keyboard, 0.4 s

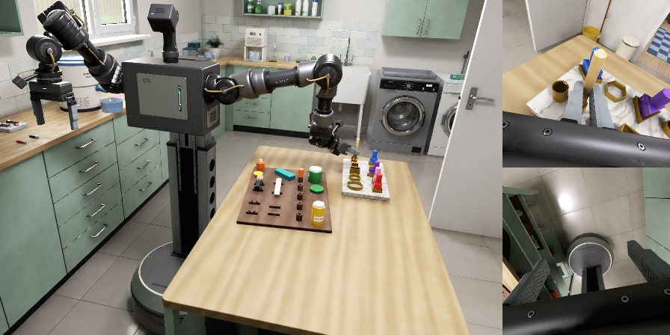R -561 341 1065, 0 100 0, -96 0 29, 110. L 476 578 1530, 87 42 26, 28 0 -96, 11. Base. Camera 665, 1 40 92, 100 -3 0

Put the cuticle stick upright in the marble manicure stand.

L> f6 x10
